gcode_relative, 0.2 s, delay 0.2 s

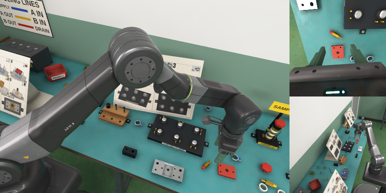R 413 -575 110, 0 1 -100, 100 9 0, 66. Base. Camera -40 -415 716, 70 23 -68, 36 -93 5

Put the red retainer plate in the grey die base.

G91 G1 X0.6 Y-16.0 Z-26.8 A-0.1 B0.2 C0.5 S66.0
